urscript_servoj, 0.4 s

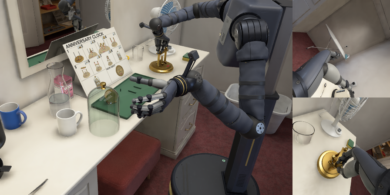R joints 53 65 -70 107 56 -115 154, 411 -430 135, 0 0 -100, -42 -91 0, 8, tips 14 35 124, 25 57 125, 6 58 125, -10 41 57, -22 41 52. L joints -10 25 33 130 -20 -53 138, 447 562 390, 97 20 12, 19 -98 10, 96, tips 15 12 123, 21 -106 124, 4 -106 125, -13 -107 122, -28 -104 102. Torso joints 736. Camera 372 1229 762, 5 -86 -51, -99 -9 5
servoj([0.9255, 1.1352, -1.2197, 1.8762, 0.9776, -2.0091, 2.6849]) # right
rq_move(235) # right
set_thumb([0.014, 0.035, 0.124]) # right
set_index([0.025, 0.057, 0.125]) # right
set_middle([0.006, 0.058, 0.125]) # right
set_ring([-0.010, 0.041, 0.057]) # right
set_little([-0.022, 0.041, 0.052]) # right
servoj([-0.1769, 0.4309, 0.5796, 2.2763, -0.3456, -0.9221, 2.4045]) # left
rq_move(0) # left
set_thumb([0.015, 0.012, 0.123]) # left
set_index([0.021, -0.106, 0.124]) # left
set_middle([0.004, -0.106, 0.125]) # left
set_ring([-0.013, -0.107, 0.122]) # left
set_little([-0.028, -0.104, 0.102]) # left
set_torso([0.736])

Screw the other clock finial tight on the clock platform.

servoj([0.9262, 1.1293, -1.2155, 1.8645, 0.9888, -2.0163, 2.7071]) # right
rq_move(213) # right
set_thumb([0.014, 0.030, 0.124]) # right
set_index([0.025, 0.063, 0.126]) # right
set_middle([0.005, 0.063, 0.125]) # right
set_ring([-0.010, 0.041, 0.058]) # right
set_little([-0.021, 0.041, 0.052]) # right
servoj([-0.1765, 0.4301, 0.5784, 2.2745, -0.3469, -0.9208, 2.4051]) # left
